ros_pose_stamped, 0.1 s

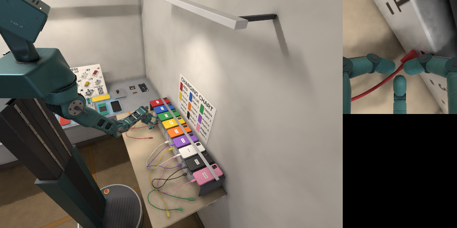R 380 451 31, 52 19 -83, 70 -65 30, 15, tips 0 -16 137, 13 7 136, -14 8 136. Base. Camera 445 -524 1016, 5 74 -67, 100 -4 3
pose: {position: {x: 0.3801, y: 0.4507, z: 0.0314}, orientation: {x: 0.861, y: 0.418, z: 0.288, w: 0.032}}
gripper: {position: 0.0150}
thumb: {thumb_x: 0.0000, thumb_y: -0.0161, thumb_z: 0.1366}
index: {index_x: 0.0129, index_y: 0.0075, index_z: 0.1360}
middle: {middle_x: -0.0142, middle_y: 0.0082, middle_z: 0.1363}
base: {forward: 0.0000, left: 0.0000, turn_left: 0.000}

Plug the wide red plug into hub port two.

pose: {position: {x: 0.3672, y: 0.4473, z: 0.0422}, orientation: {x: 0.861, y: 0.420, z: 0.286, w: 0.031}}
gripper: {position: 0.0154}
thumb: {thumb_x: 0.0000, thumb_y: -0.0156, thumb_z: 0.1364}
index: {index_x: 0.0138, index_y: 0.0077, index_z: 0.1362}
middle: {middle_x: -0.0140, middle_y: 0.0082, middle_z: 0.1363}
base: {forward: 0.0001, left: 0.0000, turn_left: 0.000}
